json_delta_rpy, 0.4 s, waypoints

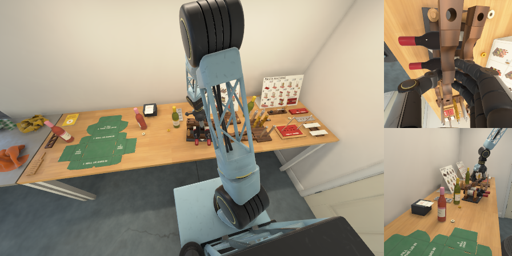R 622 -47 183, 10 -27 -96, 95 -26 18, 23, tips 0 -24 175, 30 20 178, 0 22 178, -30 20 178. Base. Camera 14 186 922, 61 -14 -78, -23 -97 0

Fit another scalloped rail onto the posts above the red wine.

{"arm": {"position": {"x": -24.0, "y": 7.7, "z": -25.4}, "rotation": {"roll": -1.5, "pitch": -0.6, "yaw": -1.2}, "grip": 0.05, "thumb": {"thumb_x": 0.0, "thumb_y": 21.0, "thumb_z": -8.1}, "index": {"index_x": 0.0, "index_y": -10.8, "index_z": -4.0}, "middle": {"middle_x": 0.0, "middle_y": -12.0, "middle_z": -4.0}, "ring": {"ring_x": 0.0, "ring_y": -10.1, "ring_z": -3.0}}}
